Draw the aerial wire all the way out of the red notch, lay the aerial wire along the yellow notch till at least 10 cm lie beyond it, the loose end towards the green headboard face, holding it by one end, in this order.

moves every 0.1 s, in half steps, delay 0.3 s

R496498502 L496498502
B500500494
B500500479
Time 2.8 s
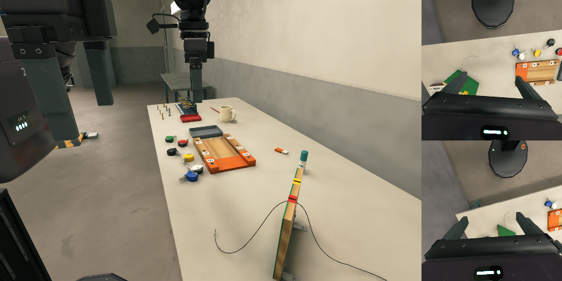C525 R465522314500600500489500599110e400457273 L492534387500600500489500599110e425463427

L497500501 B500500462
B500500449
B500500446
B500500452
B500500465
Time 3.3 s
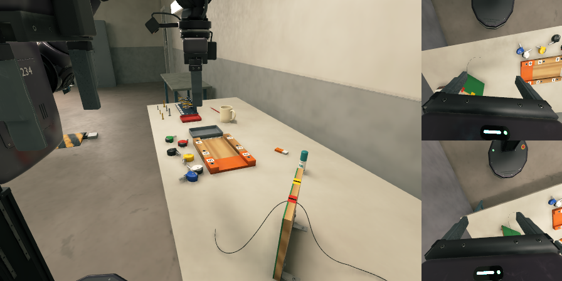C525 R459522305500600500499500600110e390457271 L494534374500600500499500600110e431463420

B500500484
R500498507
hold
hold
hold
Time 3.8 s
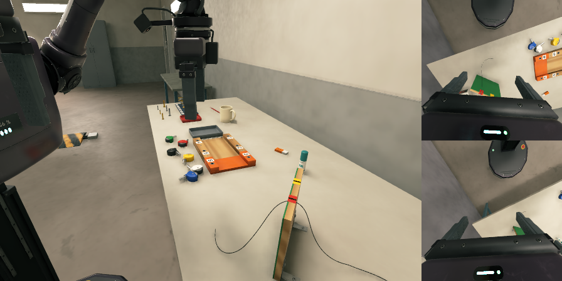C525 R452522295500600500510500599110e380457269 L494534360500600500510500599110e436463413

hold
L500524500500512500492
L504552500500526500480
L510578499500538500500
L511592497498546499467
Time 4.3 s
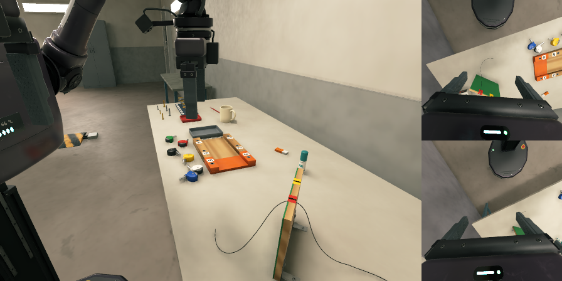C525 R452522295500600500510500600110e380457269 L494536360500600500513500599110e437463414

L510598495498548499500
L509596493500548500476
R496498502 L507596492500548500500
L509596493498548499491
L510596495499548497500e534552486
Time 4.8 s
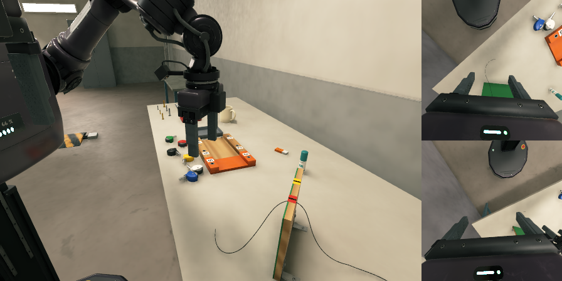C525 R452522295500600500510500600110e380457269 L498561358499600500553500585065e447473415

L512598496499548497492e540568487
L513598494498548499500e540576487
L510596495500548500492e535576484
L508596495500548500500e530580485
L507596497498546499497e524580487
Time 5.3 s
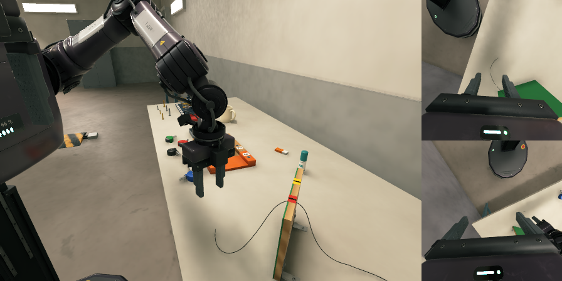C525 R452522295500600500510500600110e380457269 L501588356500600500586500552048e456488411

L504586498499536497500e517572487
L500572500499526497500e513566487
L499556502
L498540503
L498520503500500500500
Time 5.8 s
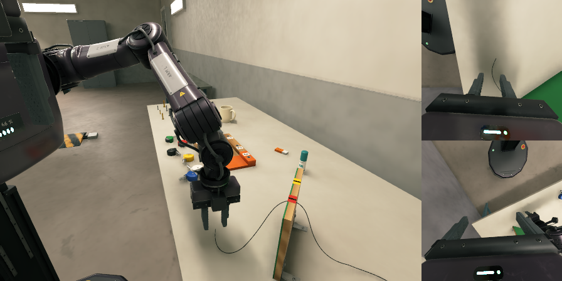C525 R452522295500600500510500600110e380457269 L503613355500600500599500516037e462508408

hold
hold
hold
hold
hold
L498498503
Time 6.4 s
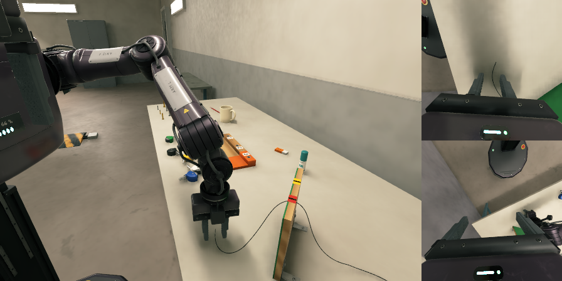C525 R452522295500600500510500600110e380457269 L503619355500600500599500515037e463512407

L497498505
hold
L496498502
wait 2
L498500503500500500494
L499502506
L498506508
L495506509
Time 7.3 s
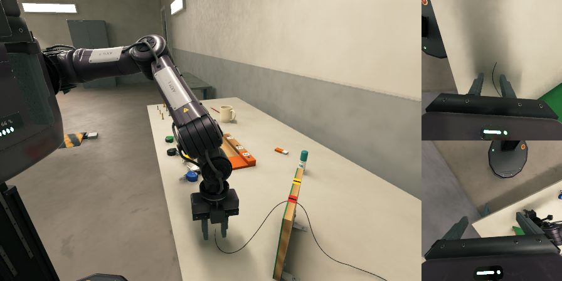C525 R452522295500600500510500600110e380457269 L503619355500600500599500515037e463512408

L496506507
L498508503498500499495
L498510503
L496510502500500500500
L499508502
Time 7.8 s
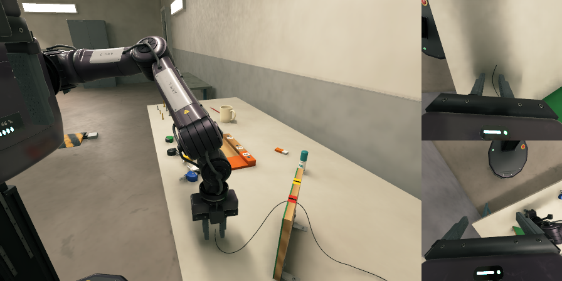C525 R452522295500600500510500600110e380457269 L503621356500600500599500515026e463513409

L497508501
L497510501
L499510502
L498498503
hold
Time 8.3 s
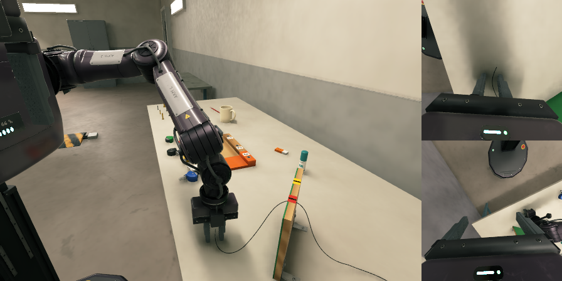C525 R452522295500600500510500600110e380457269 L502624356500600500599500515026e463515408

hold
L499498502
hold
hold
L499498502500500500474
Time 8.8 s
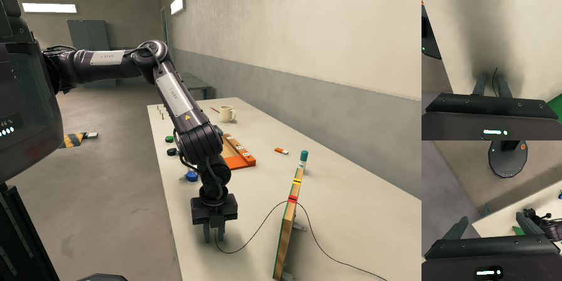C525 R452522295500600500510500600110e380457269 L502624357500600500599500515026e463515409

hold
hold
hold
hold
hold
hold
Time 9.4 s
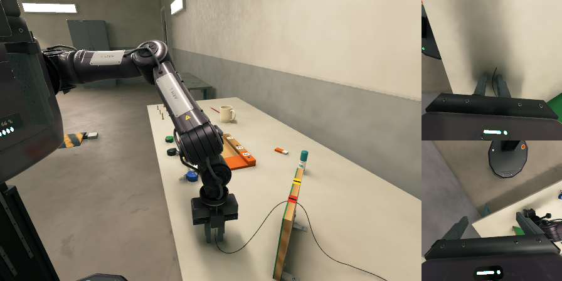C525 R452522295500600500510500600110e380457269 L503624356500600500599500515007e463515408

hold
L496494502
L496472502500502500500e501494510
L499444502499504497500e500480519
L502418504501504494500
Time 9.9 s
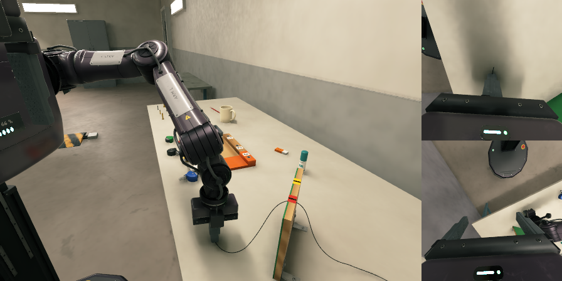C525 R452522295500600500510500600110e380457269 L502624356500600500599500515000e463515408

L507402509502502489500
L512396512501500487500
L520396514502500485500
L527398516502500485500e484442511
L529400517502498485500e480442509
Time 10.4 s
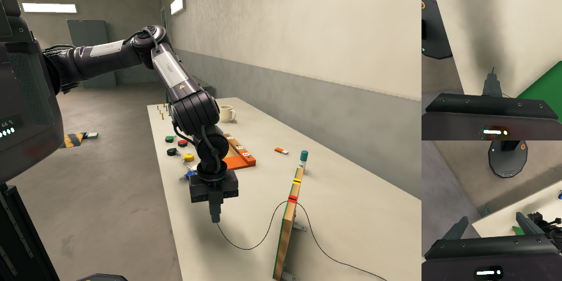C525 R452522295500600500510500600110e380457269 L504601358508600501599492513000e462502416

L530398520502498485500e477444507
L532398521502500485500e475446503
L534400521502500485500e474450501
L535400519502498485500
L535400519502498485500
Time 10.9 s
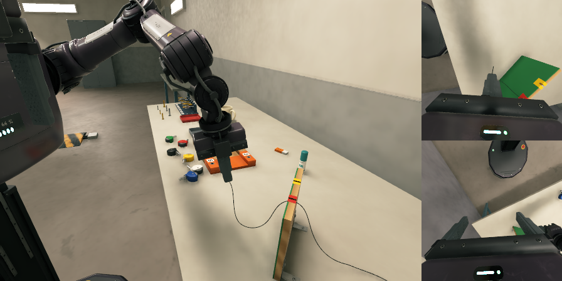C525 R452522295500600500510500600110e380457269 L513573362522597503597477513000e456486420

L535400519502500485500
L535400516502500485500
L533398515502500485500
L533398515502498485500e474468473
L533400515502498485500
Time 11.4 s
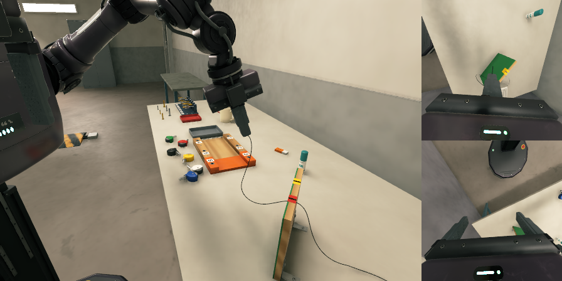C525 R452522295500600500510500600110e380457269 L524545367536593505592464513000e449475419

L530406513504500486500
L528416512503500488500
L523432509502500489500
L517446510501500491500
L511460509500500493500
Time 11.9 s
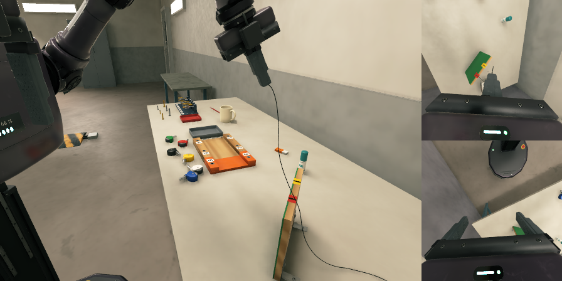C525 R452522295500600500510500600110e380457268 L533519370548588507587452513000e442468413

L508472507500500496500
L504484505
L499494502501498498500
hold
hold
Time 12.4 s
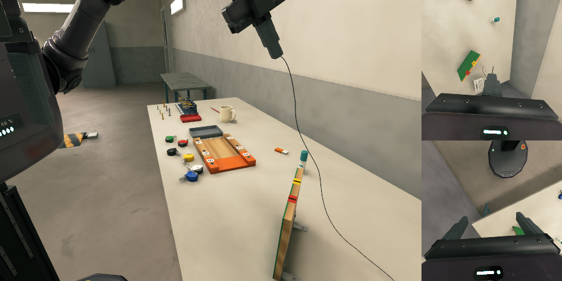C525 R452522295500600500510500600110e380457269 L537509371552585507584447512000e441467409

hold
hold
L497500505
hold
L495500504
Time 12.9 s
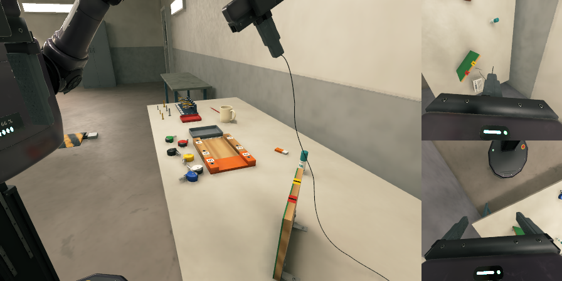C525 R452522295500600500510500600110e380457269 L536509371552585508584447513000e441467408

hold
hold
hold
L498500503
hold
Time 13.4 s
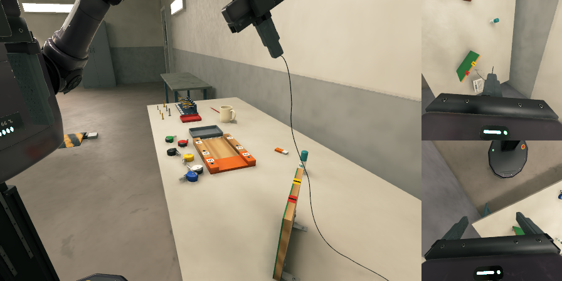C525 R452522295500600500510500600110e380457268 L536509371552585508584447513000e441467409

hold
hold
hold
hold
hold
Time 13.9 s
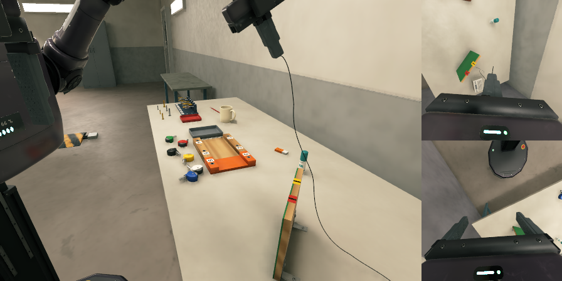C525 R452522295500600500510500600110e380457268 L536510371552585508584447513000e441467409

hold
hold
hold
L486508508
L476516513
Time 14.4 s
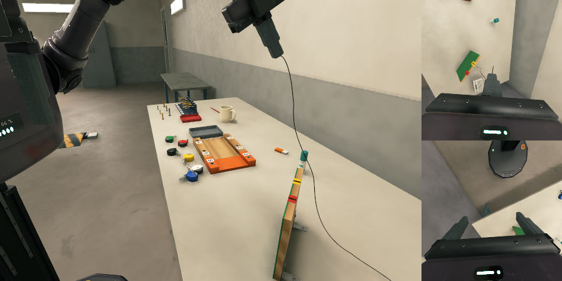C525 R452522295500600500510500600110e380457268 L536510371552585508584447513000e441467409

L469524521
L465530523
L464534525e494494550
L464534525
L469534528
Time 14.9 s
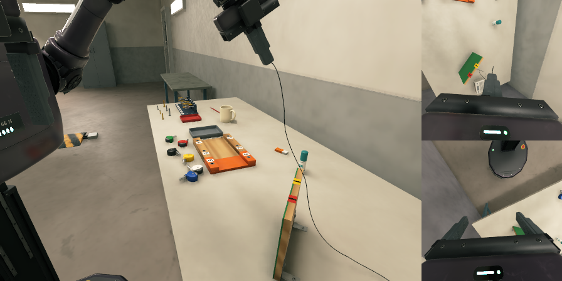C525 R452522295500600500510500600110e380457268 L531515374553585508584447513000e440465419

L475534534
L484534539499502502500
L490534543
L497536547
L502536548
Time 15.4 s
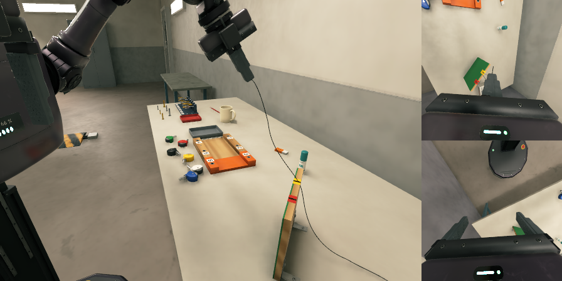C525 R452522295500600500510500600110e380457268 L524525382553585508584447513000e438465433

L501538549
L500542551e498516538
L494550552
L485560552
L473576542499500506500
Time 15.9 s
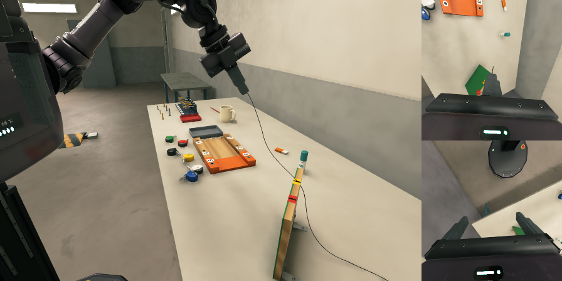C525 R452522295500600500510500600110e380457268 L524536395552585507584447512000e438470446

L460588527497500512500
L454594507498500520500e517528510
L452598490497500524500e526524492
L459598475497500524500e539534481
L470598468496500526500e551554477
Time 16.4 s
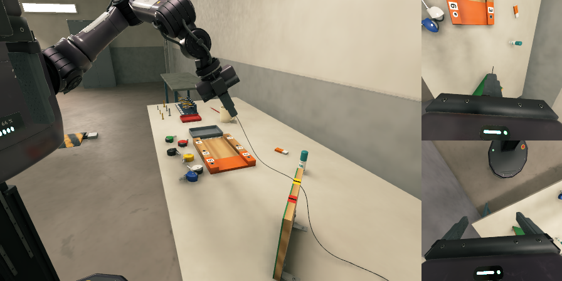C525 R452522296500600500510500600110e380457269 L516558405544589506588455513000e439478456

L484598465496500526500
L493600465496500526500
L497600466496500523500
L501600471496500519500
L502602478497500517500e538574460
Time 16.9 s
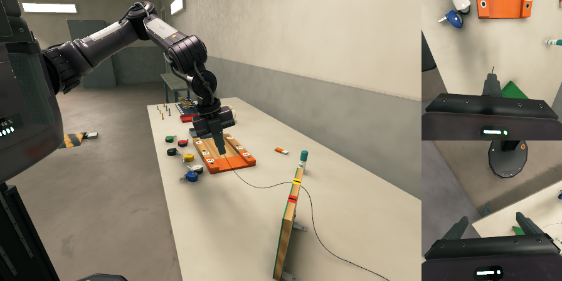C525 R452522295500600500510500600110e380457269 L510586396521598503597479514000e452490448

L500600484498500515500e533576461
L502590489497500512500
L502574492497500510500
L501556494498500508500
L500538496499500506500
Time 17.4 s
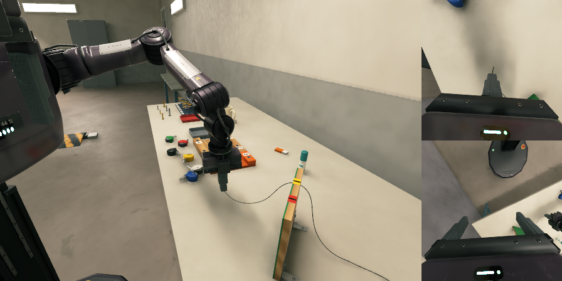C525 R452522295500600500510500600110e380457268 L511614390505600501599495515000e461509437

L498518499
hold
hold
hold
hold
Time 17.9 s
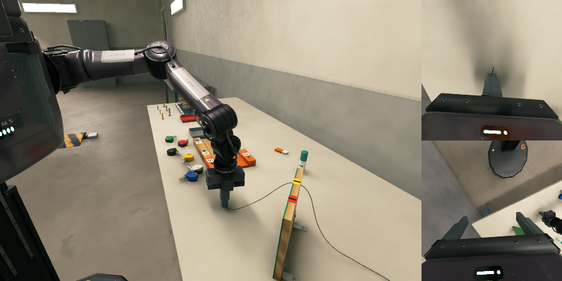C525 R452522295500600500510500600110e380457268 L511623389500600500599500515000e463515433

hold
L498498499
L499498497
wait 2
L497498501
hold
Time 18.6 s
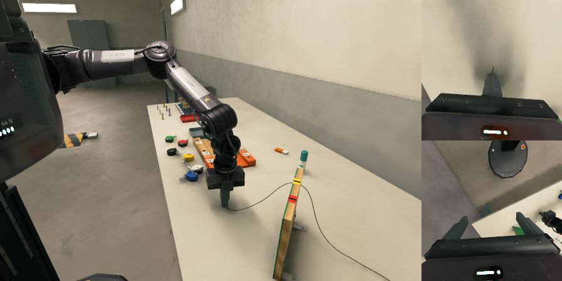C525 R452522295500600500510500600110e380457268 L512623388500600500599500515000e463515433

L497498501500500500540
L497498501500500500540
L499498502500500500540
L499498502500500500540
L497498501500500500540
L497500501500500500528
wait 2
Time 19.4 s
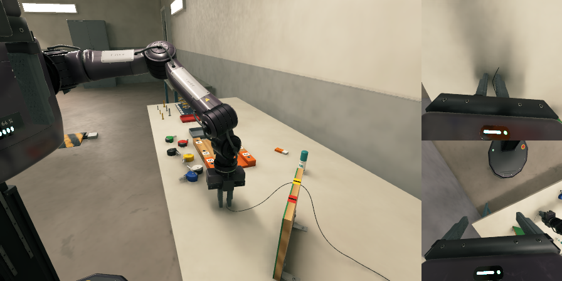C525 R452522295500600500510500600110e380457268 L512623388500600500599500515031e463515432

L497486501
L497462501
L499438502
L498420503e492456509
L496410502e490448505
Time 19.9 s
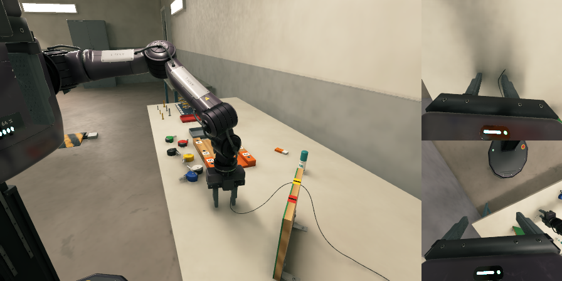C525 R452522295500600500510500600110e380457268 L512619388500600500599500515045e463513433

L497406501e488450504
L497416501e489460503
L497432501e491468499
L497456501e494478494
L499480502
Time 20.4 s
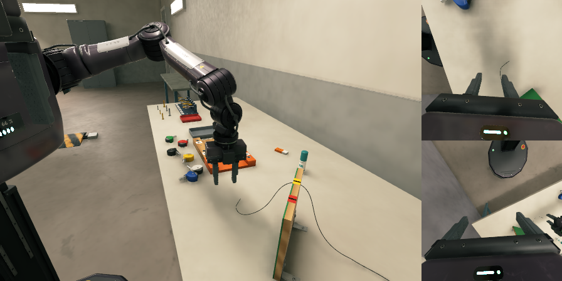C525 R452522295500600500510500600110e380457269 L512596388500600500599500515045e460500437

hold
hold
hold
hold
hold
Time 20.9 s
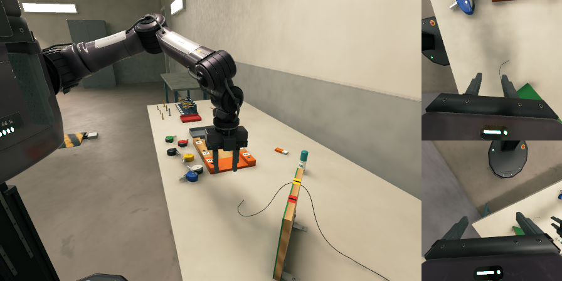C525 R452522295500600500510500600110e380457269 L512590388500600500599500515045e459497437

hold
hold
hold
hold
hold
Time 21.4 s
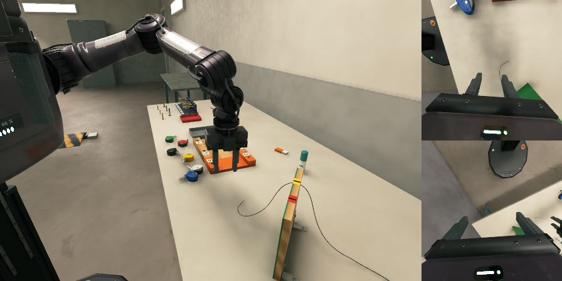C525 R452522295500600500510500600110e380457269 L512590388500600500599500515045e459497436

hold
hold
hold
hold
hold
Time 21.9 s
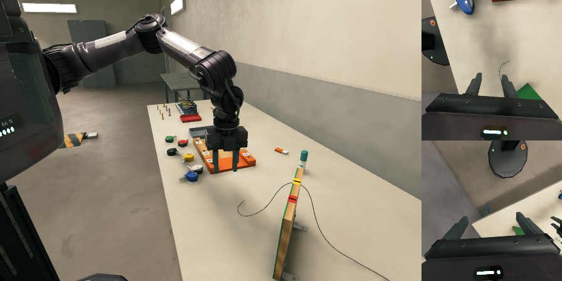C525 R452522295500600500510500600110e380457269 L512590388500600500599500515045e459497436

done
